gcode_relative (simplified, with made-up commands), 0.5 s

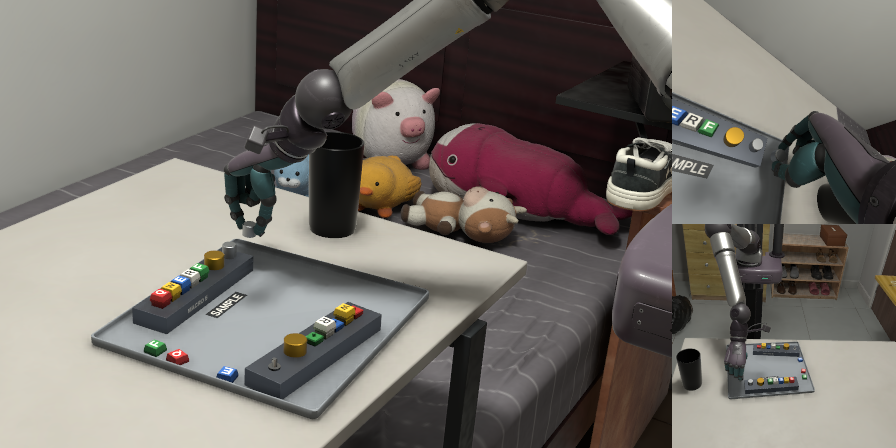R 719 1 70, 0 0 -100, 100 -6 0, 9, tips 15 28 124, 16 60 125, 6 43 71, -10 41 63, -21 39 57. Base. Camera -109 1058 675, 49 -77 -41, -83 -56 5

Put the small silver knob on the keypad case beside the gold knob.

G91 G1 X-79.0 Y82.3 Z1.7 A0.0 B0.0 C0.0 S4.6
